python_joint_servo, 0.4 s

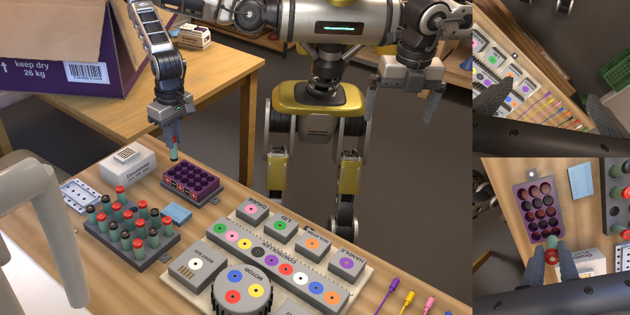R joints 24 105 -39 128 -89 70 -26, 286 -399 151, 1 -1 -100, 82 -57 1, 20. L joints 111 33 -89 105 110 -97 74, 391 99 322, 0 0 -100, 0 100 0, 110. Torso joints 420. Base. Camera 1165 -178 797, -79 -5 -62, -8 100 1
right.servo_j([0.414, 1.826, -0.689, 2.226, -1.549, 1.222, -0.448])
right.gripper.move(0.020)
left.servo_j([1.939, 0.574, -1.554, 1.833, 1.928, -1.696, 1.286])
left.gripper.move(0.110)
torso.move(0.420)
base.move(0.000, 0.000, 0.000)

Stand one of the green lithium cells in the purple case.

right.servo_j([0.361, 1.817, -0.789, 2.252, -1.649, 1.101, -0.404])
right.gripper.move(0.014)
left.servo_j([1.939, 0.576, -1.554, 1.835, 1.928, -1.696, 1.287])
